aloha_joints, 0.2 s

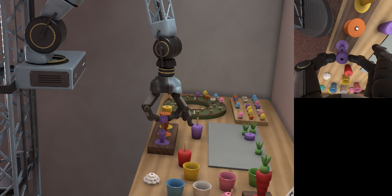R joints -1 31 -13 134 23 17 -45, 510 -83 120, 0 0 -100, 98 22 0, 31, tips 0 -31 158, 30 95 176, 0 23 160, -30 97 176. Torso joints 582. Base. Camera 416 -1494 636, 2 96 -29, 100 -1 3
[-0.018, 0.548, -0.226, 2.331, 0.405, 0.301, -0.787, 0.20, 0.000, -0.031, 0.158, 0.030, 0.095, 0.176, 0.000, 0.023, 0.160, -0.030, 0.097, 0.176, 0.582, 0.000, 0.000, 0.000]

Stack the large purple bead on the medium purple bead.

[0.026, 0.600, -0.176, 2.328, 0.428, 0.244, -0.810, 0.11, 0.000, -0.026, 0.156, 0.030, 0.095, 0.176, 0.000, 0.015, 0.157, -0.030, 0.097, 0.176, 0.582, 0.000, 0.000, 0.000]
